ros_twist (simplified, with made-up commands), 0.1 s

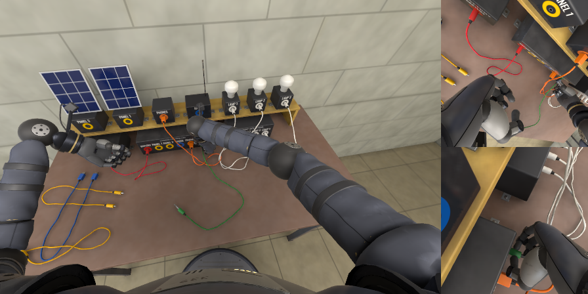R 611 92 29, 25 52 -82, 14 -85 -50, 4, tips 17 34 105, 18 60 108, 6 46 63, -10 43 55, -22 42 51. L 458 304 186, -1 -97 -25, -24 -24 94, 7, tips 17 -31 106, 18 -63 108, 6 -44 74, -10 -41 66, -21 -39 59. Base. Head 0 53. Camera 125 0 656, 61 0 -80, 0 -100 0

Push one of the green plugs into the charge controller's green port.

right_twist: {linear: {x: 0.000, y: 0.000, z: 0.000}, angular: {x: 0.00, y: 0.00, z: 0.00}}
right_gripper: {position: 0.006}
right_thumb: {thumb_x: 0.000, thumb_y: 0.000, thumb_z: 0.000}
right_index: {index_x: 0.000, index_y: 0.000, index_z: 0.000}
right_middle: {middle_x: 0.000, middle_y: 0.000, middle_z: 0.000}
right_ring: {ring_x: 0.000, ring_y: 0.000, ring_z: 0.000}
right_little: {little_x: 0.000, little_y: 0.000, little_z: 0.000}
left_twist: {linear: {x: 0.000, y: 0.000, z: 0.000}, angular: {x: 0.00, y: 0.00, z: 0.00}}
left_gripper: {position: 0.007}
left_thumb: {thumb_x: 0.000, thumb_y: 0.000, thumb_z: 0.000}
left_index: {index_x: 0.000, index_y: 0.000, index_z: 0.000}
left_middle: {middle_x: 0.000, middle_y: 0.000, middle_z: 0.000}
left_ring: {ring_x: 0.000, ring_y: 0.000, ring_z: 0.000}
left_little: {little_x: 0.000, little_y: 0.000, little_z: 0.000}
cmd_vel: {linear: {x: 0.000, y: 0.000}, angular: {z: 0.00}}
head: {pan: 0.00, tilt: 0.00}
